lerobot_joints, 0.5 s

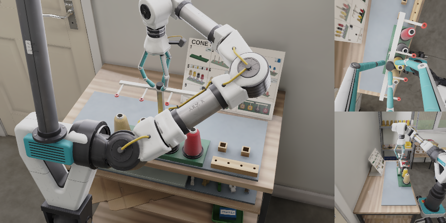R joints 143 54 -104 110 -61 101 74, 442 -190 271, 0 0 -100, -95 31 0, 33, tips 0 -23 199, 20 11 199, -20 11 199. Torso joints 197. Base. Camera -555 -522 1103, 70 22 -68, 26 -96 -4
{"j1.pos": 143.1, "j2.pos": 53.7, "j3.pos": -103.9, "j4.pos": 109.9, "j5.pos": -60.9, "j6.pos": 100.7, "j7.pos": 73.8, "grip.pos": 19, "thumb_x.pos": 0.0, "thumb_y.pos": -23.4, "thumb_z.pos": 199.1, "index_x.pos": 19.7, "index_y.pos": 11.3, "index_z.pos": 199.3, "middle_x.pos": -20.0, "middle_y.pos": 11.3, "middle_z.pos": 199.1, "t1.pos": 197.3, "forward.pos": 0.0, "left.pos": 0.0, "turn_left.pos": 0.0}

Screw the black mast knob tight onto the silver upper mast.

{"j1.pos": 135.5, "j2.pos": 53.9, "j3.pos": -94.6, "j4.pos": 109.6, "j5.pos": -63.4, "j6.pos": 104.6, "j7.pos": 2.9, "grip.pos": 19, "thumb_x.pos": 0.0, "thumb_y.pos": -23.6, "thumb_z.pos": 199.1, "index_x.pos": 19.6, "index_y.pos": 11.5, "index_z.pos": 199.4, "middle_x.pos": -20.1, "middle_y.pos": 11.4, "middle_z.pos": 199.1, "t1.pos": 197.8, "forward.pos": 0.0, "left.pos": 0.0, "turn_left.pos": 0.0}
